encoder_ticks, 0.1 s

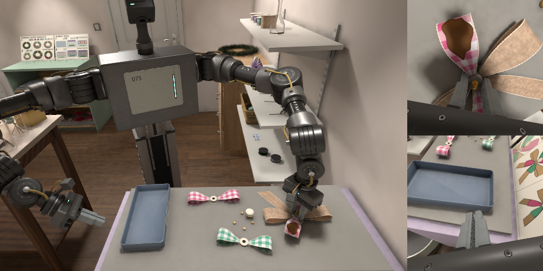R joints 96 72 -121 118 -23 14 -135, 463 -285 108, 25 72 -64, 96 -11 25, 3. L joints 93 23 -116 58 -69 16 47, 647 305 45, 0 0 -100, -99 -17 0, 23. Torso joints 768. Base. Camera 1022 -162 688, -79 31 -53, 39 92 -4
3143,2873,672,3387,1792,2213,508,3,3107,2307,723,2709,1259,2227,2584,23,768,0,0,2048

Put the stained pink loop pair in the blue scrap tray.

3143,2872,672,3387,1792,2213,508,7,3107,2306,721,2707,1259,2228,2580,17,768,0,0,2048
